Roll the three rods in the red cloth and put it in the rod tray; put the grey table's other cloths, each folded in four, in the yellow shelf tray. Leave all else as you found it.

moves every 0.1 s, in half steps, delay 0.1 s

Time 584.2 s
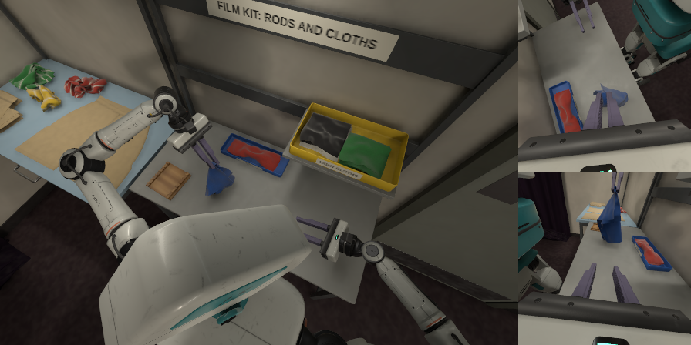C561 R531711313422542546550500586040e610662215 L461676356535591479435507424011e376641336

hold
hold
hold
hold
hold
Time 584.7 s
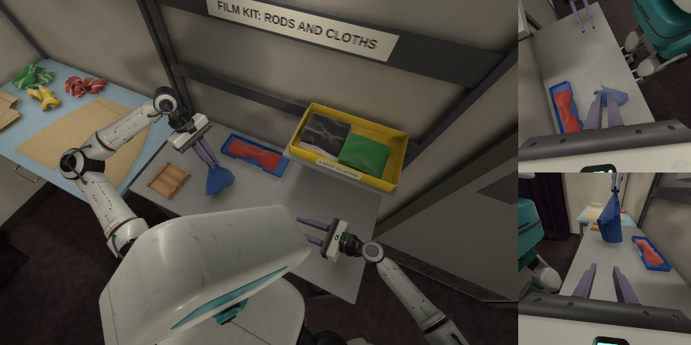C561 R531711313422542546550500586040e610662215 L461676356535591479435507424011e376641336

hold
hold
hold
hold
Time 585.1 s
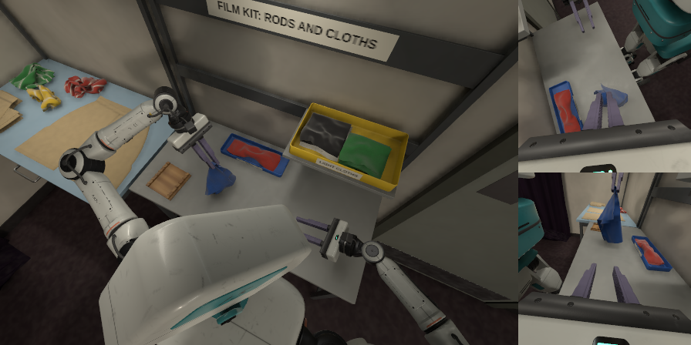C561 R531711313422542546550500586040e610662215 L461676356535591479435507424011e376641336

hold
L500498500
L500496500498500498500
L500494500495500497500
L500492500495500495500
L500490500495500493500
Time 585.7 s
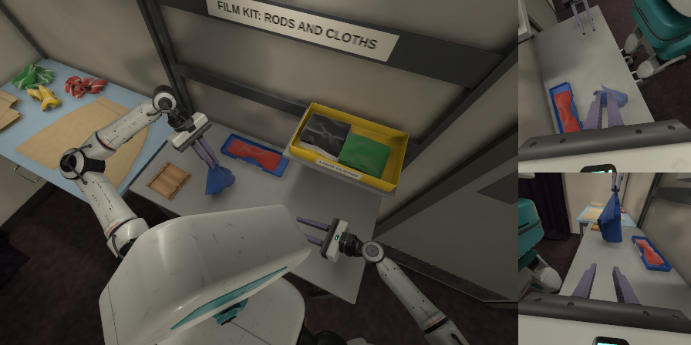C561 R531711313422542546550500586040e610662215 L461675356537590477435507424011e376641336

L498488500492500491500
L498486500490500490500
L500484500489500488500
L500484500487498488500
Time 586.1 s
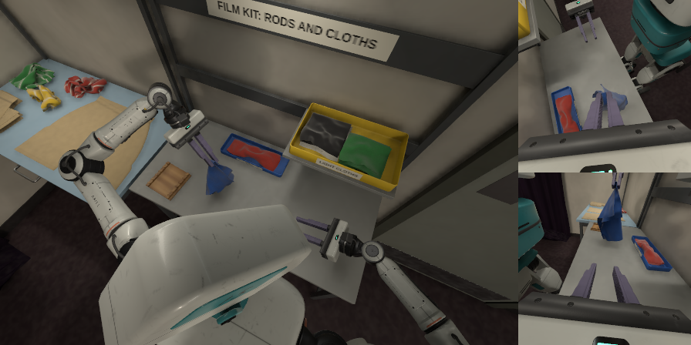C561 R531711313422542546550500586040e610662215 L461672356543586471436506424011e375642335

L500484500485498487500
L500486500484500483500
L500488500484500483500
L500492500484500483500
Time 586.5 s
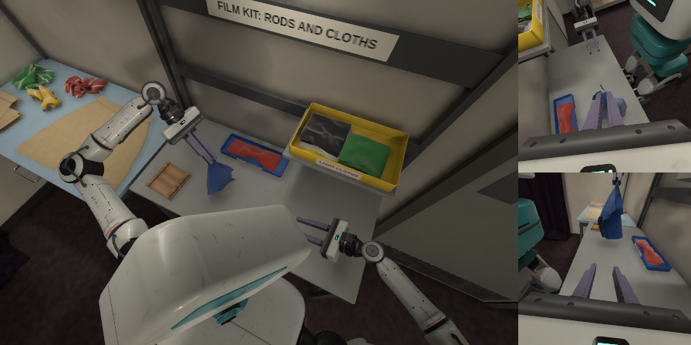C561 R531711313422542546550500586040e610662215 L461669356552576462437505423011e373644335

L500494500484498483500
L500498498482498483500
L502500498485498485500
L502502500487498486500
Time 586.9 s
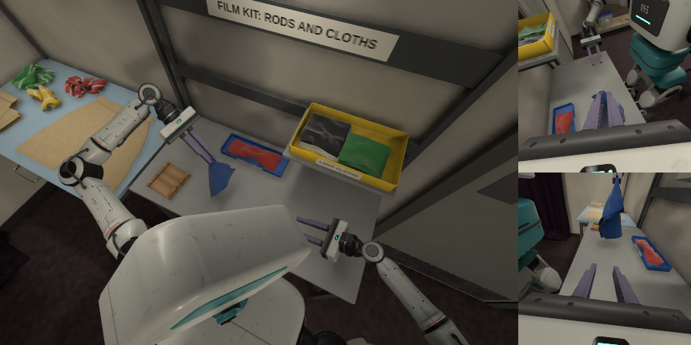C561 R531711313422542546550500586040e610662215 L461668356562564454438503421011e372647334

L502502500487498488500
L504502499488498490500
L504502499493498493500
L502504498495498495500
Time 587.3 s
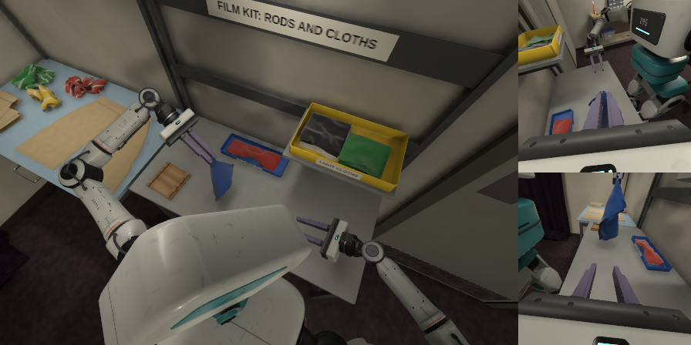C561 R531711313422542546551500586040e610662215 L461668356567554450440501420011e370650333

L502504498495498495500
L502504500495500495500
hold
hold
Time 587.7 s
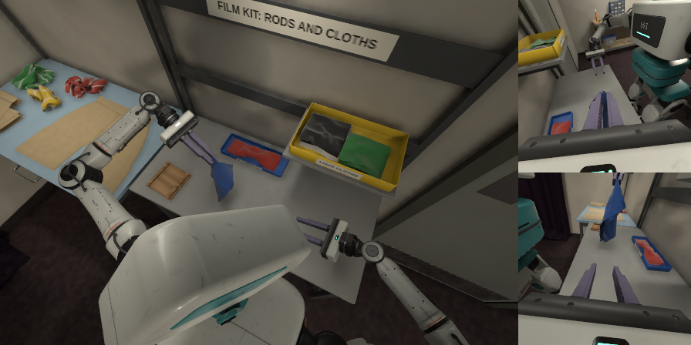C561 R531711313422542546550500586040e610662215 L462669356570550449440501420011e370651332

hold
hold
hold
hold
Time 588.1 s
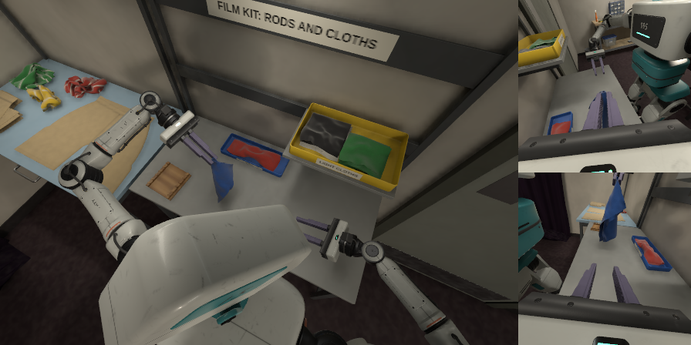C561 R531711313422542546550500586040e610662215 L462669356570550448440501420011e370651332

hold
hold
hold
hold
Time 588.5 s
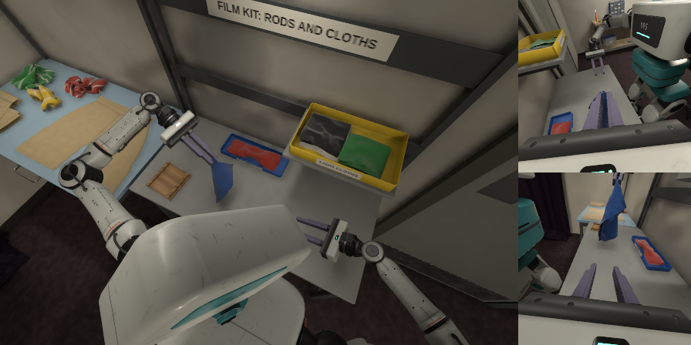C561 R531711313422542546550500586040e610662215 L462669356570550448440501420011e370651332

hold
hold
hold
hold
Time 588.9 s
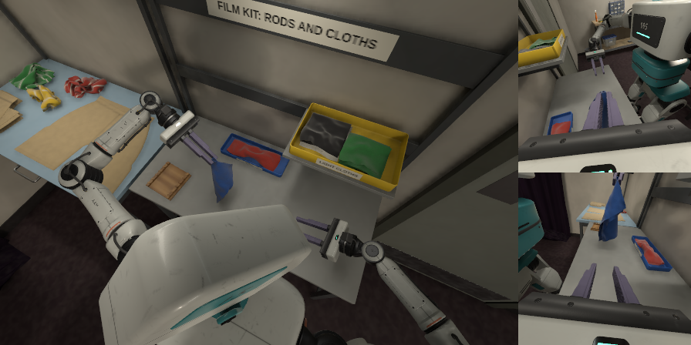C561 R531711313422542546550500586040e610662215 L462669356570550448440501420011e370651332

hold
hold
hold
hold
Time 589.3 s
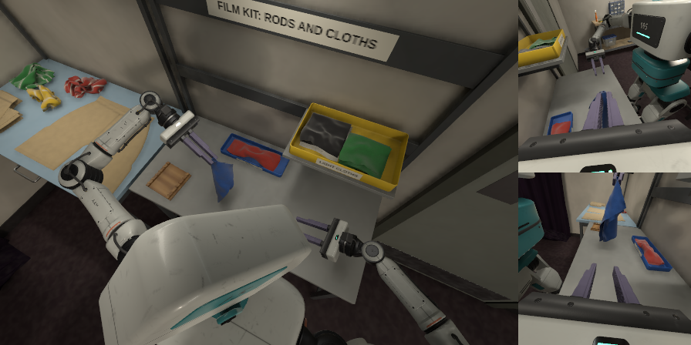C561 R531711313422542546550500586040e610662215 L462669356570550448440501420011e370651332

hold
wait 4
L500498498500502500500
L499498496500504500500
L499498496500506500500
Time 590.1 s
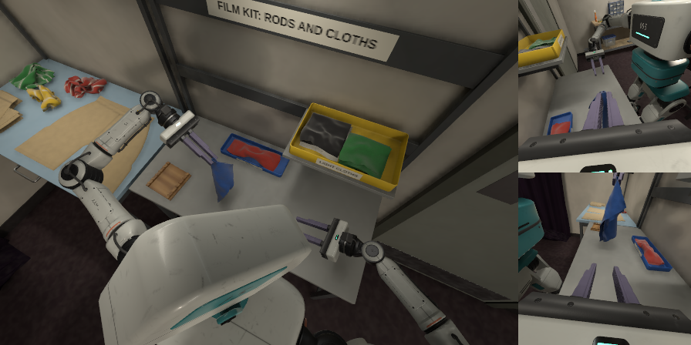C561 R531711313422542546550500586040e610662215 L462669355569550448440501420011e370651332

L498498498500506502500
L498498498502506502500
L497496496502508502500
L497496495502510502500
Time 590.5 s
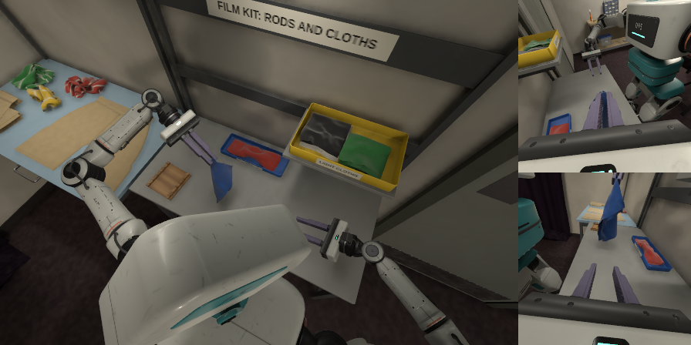C561 R531711313422542546550500586040e610662215 L461669355566551445436501423011e371650334

L497496495502512502500
R498500500 L496496493502514502500e515486511
R496498501500498500500 L496494491502516502500
R494496501 L494494491505518503500
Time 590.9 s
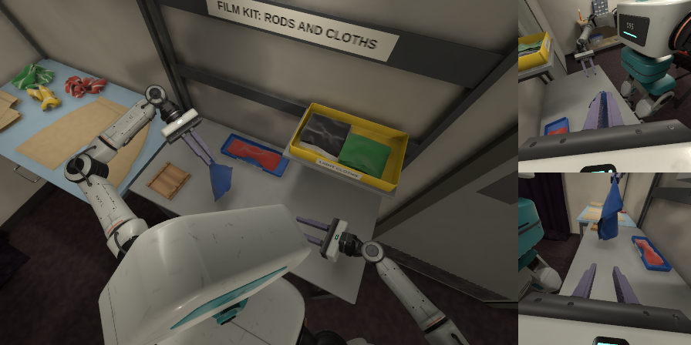C561 R531711313422542546550500586040e610662215 L460667353560553440429501430011e374648336

R493496504 L494496491505520503500
R490496502500498500500 L494496489505524503500
R488494502500496500503 L494496489505526505500
R486492503 L493496487507526505500
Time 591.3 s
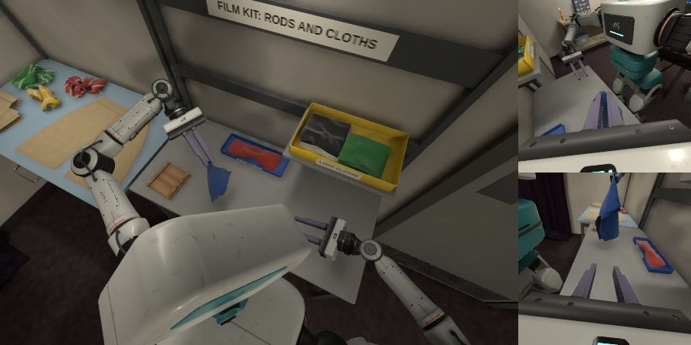C561 R529710314421542544549500587040e611662217 L459666351548556433418502443011e379646340

R482490504500496500500 L493496487507528505500
R478488504500494500500 L491496487507530505500
R477488507500494500500 L491496487507530505500e531470512
R473486507500494500500 L493498485507530505500e529438500
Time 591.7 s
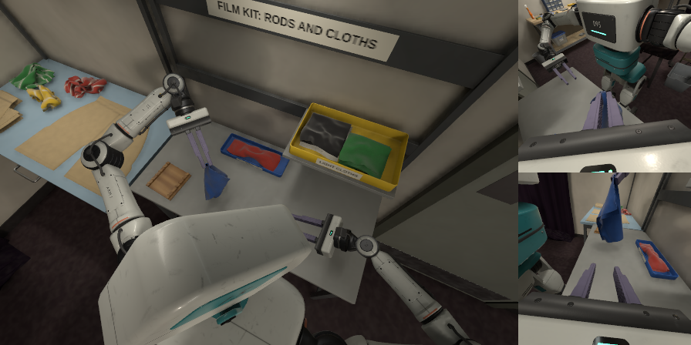C561 R525708315420543541546500589043e611662220 L457666349531561427408501462011e386644344

R471484506500494500503 L493498485507530505500e533416493
R469484506500494500500 L491500485507532503500e540410488
R465484507500494500500 L489502488506532501500e546414483
R463480509500492500500 L489502488504532501500e547424480
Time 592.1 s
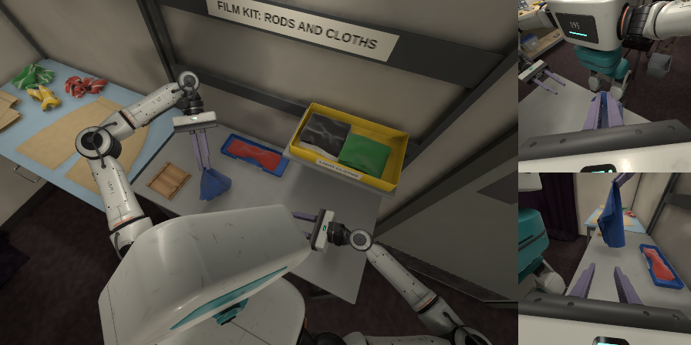C561 R518705316418543537541500591046e611661227 L456665345512566425401501485011e393628343

R461478510500492500504 L487504486504532501500e547434482
R461480510500492500500 L487506488504530499500e544448483
R461482510500492502500 L489508488504528499500e538462486
R463480509500492502500 L492508489504528501500e531474492
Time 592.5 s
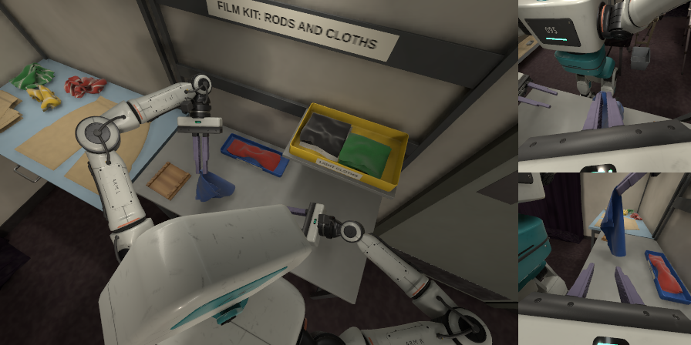C561 R510701318416543532535500593050e610659236 L453666343495568427400501508011e403613339

R465480509502492500503 L494508491504528501500e525482495
R467482509502492500500 L494508491502524500500e520488496
R469484508500494500500 L495508493502520500500e516492497
R471484506500494500500 L497508495502518500500
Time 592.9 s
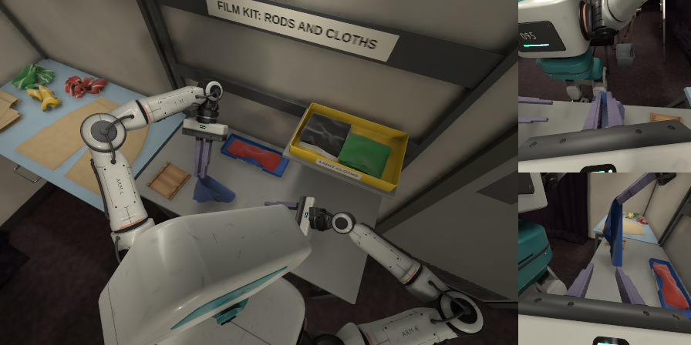C561 R502696320414542527530500596053e609658245 L452668340481569431404500527011e409609338

R475486505500494500500 L499508496502516500500
R479488506500496500500 L500508498502512500500
R481490506500496500503 L500510498500510500500
R482492504 L500512498500508500500e498512509
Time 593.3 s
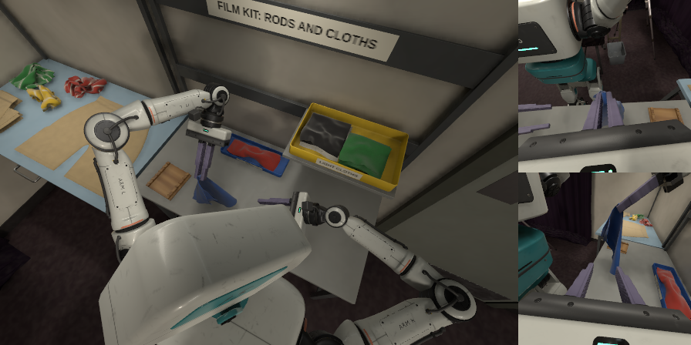C561 R497693322413543523526500597053e607656251 L451670340473570434407500538011e411608338

R486494503500498500500 L500510498500506500500e496514509
R490496502500498500500 L498508498500506500500
R493496504500498502500 L500508498
R494496501 L500508500500504500500
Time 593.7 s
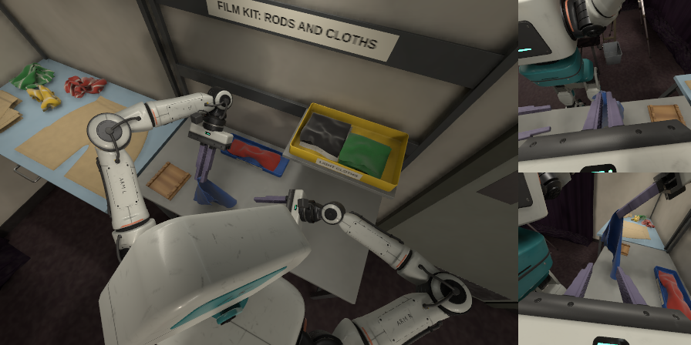C561 R494692322412543522524500597056e606655254 L451672339470570436410500543011e411610339

R496498501500498500500 L500506500e497510507
R496498501 L500502500500502498500
Re497490505
L500500500500500500500
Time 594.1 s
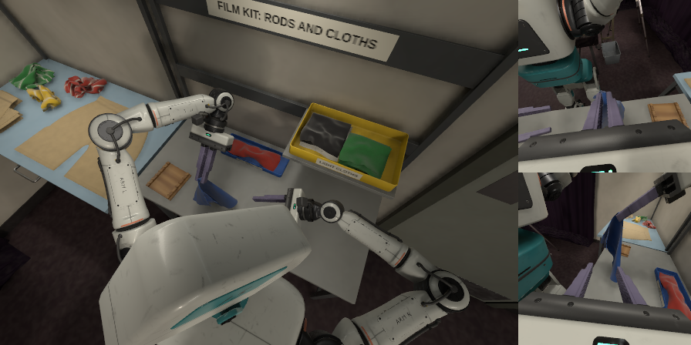C561 R493692323412542521523500597056e605656256 L451673339469570436410501544011e411612340

hold
hold
hold
hold
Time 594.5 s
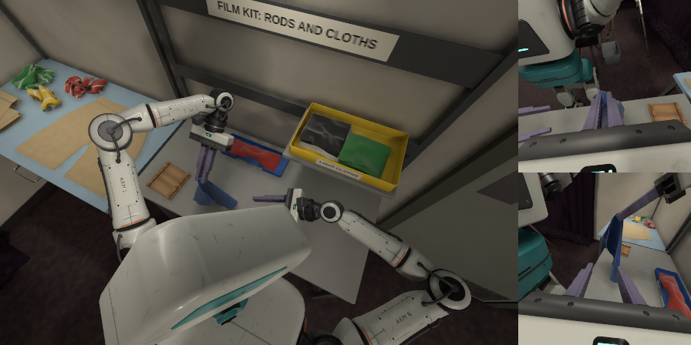C561 R493692323412542521523500597056e605654256 L451673339469570436410500544011e411612340

hold
hold
hold
hold
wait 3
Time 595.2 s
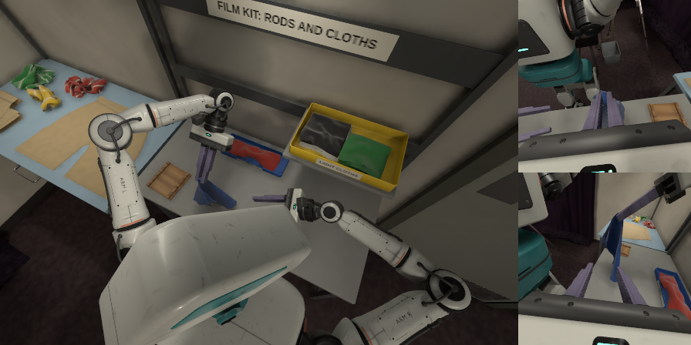C561 R493692323412542521523500597056e605654256 L451673339469570436410500544011e411612340

hold
hold
hold
hold
